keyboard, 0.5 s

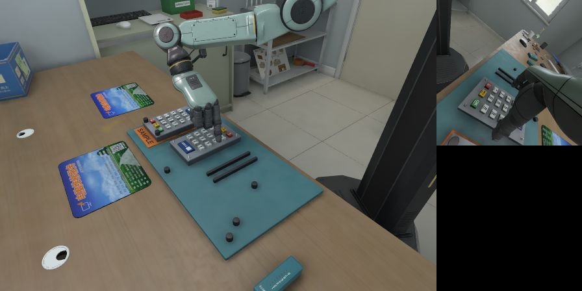R -49 447 654, 0 100 -1, 58 -1 -81, 80, tips 19 -12 148, 19 123 149, 8 52 90, -13 49 80. Base. Camera 522, -2 62 78, 100 2 0

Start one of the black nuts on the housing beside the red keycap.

> d9 r2 s13 e4 x29 thumb 0 17 0 index 0 -17 -1
